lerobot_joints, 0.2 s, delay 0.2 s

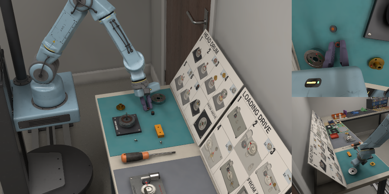R joints 17 27 -17 121 -37 18 -114, 450 -296 818, 14 -41 -90, -95 -31 -1, 14. Torso joints 381. Base. Camera 118 -1781 2006, 17 78 -60, 97 -23 -2
{"j1.pos": 17.5, "j2.pos": 26.9, "j3.pos": -17.0, "j4.pos": 120.5, "j5.pos": -36.7, "j6.pos": 18.4, "j7.pos": -114.2, "grip.pos": 19, "t1.pos": 381.1, "forward.pos": 0.0, "left.pos": 0.0, "turn_left.pos": 0.0}

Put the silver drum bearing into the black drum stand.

{"j1.pos": 19.2, "j2.pos": 24.6, "j3.pos": -15.3, "j4.pos": 120.1, "j5.pos": -36.6, "j6.pos": 21.3, "j7.pos": -116.9, "grip.pos": 0, "t1.pos": 381.1, "forward.pos": 0.0, "left.pos": -0.2, "turn_left.pos": 0.0}
